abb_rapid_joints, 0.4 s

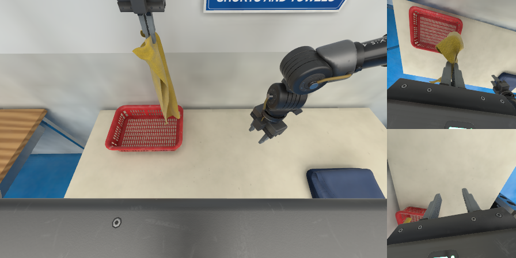R joints 107 36 -121 131 -66 -2 66, 405 -248 1102, 0 0 -100, -91 -42 0, 50. L joints 132 3 -128 70 -74 51 -30, 588 130 1369, 0 0 -100, 1 -100 0, 4. Torso joints 918. Base. Head 0 58. Camera 119 0 1599, 53 0 -85, 0 -100 0
T_ROB_R: MoveAbsJ [107.4,35.9,-120.7,130.8,-65.5,-2.2,66.1], vmax, fine, tool0;
T_ROB_R: g_MoveTo 50.4;
T_ROB_L: MoveAbsJ [132.0,3.3,-127.7,70.3,-74.3,50.6,-29.9], vmax, fine, tool0;
T_ROB_L: g_MoveTo 4.3;
Set_torso [918.0];
Set_base [0.0,0.0,0.0];
Set_head [0.0,58.0];

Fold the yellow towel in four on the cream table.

T_ROB_R: MoveAbsJ [107.4,35.8,-120.7,130.7,-65.5,-2.2,66.1], vmax, fine, tool0;
T_ROB_L: MoveAbsJ [131.3,-7.7,-130.2,62.6,-70.0,56.7,-24.3], vmax, fine, tool0;
T_ROB_L: g_MoveTo 0.0;
Set_base [-0.1,0.0,0.0];
